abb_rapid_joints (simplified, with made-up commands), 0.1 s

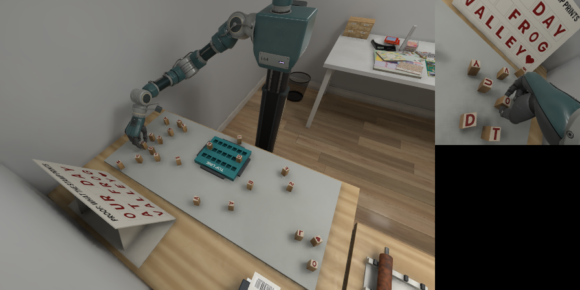R joints 22 49 -14 77 56 -56 -10, 589 -412 870, 1 0 -100, 99 13 1, 11, tips 15 29 124, 15 67 125, 6 43 74, -10 40 66, -22 39 60. Torso joints 764. Base. Camera 949 267 1572, -56 -38 -74, -52 85 -4
MoveAbsJ [22.2,49.1,-14.3,77.3,56.1,-56.1,-9.5], v10, fine, tool0;
g_MoveTo 11.2;
Set_thumb [14.6,28.8,124.5];
Set_index [15.3,66.7,125.2];
Set_middle [6.0,43.3,74.4];
Set_ring [-9.9,40.2,66.0];
Set_little [-21.5,39.1,59.7];
Set_torso [764.3];
Set_base [0.0,0.0,0.0];

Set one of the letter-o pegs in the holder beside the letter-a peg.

MoveAbsJ [22.3,49.1,-14.3,77.3,56.2,-56.2,-9.6], v10, fine, tool0;
g_MoveTo 6.3;
Set_thumb [14.7,32.7,124.5];
Set_index [14.9,63.0,125.2];
Set_middle [6.0,43.4,73.9];
Set_ring [-10.0,40.4,65.5];
Set_little [-21.0,39.1,59.1];
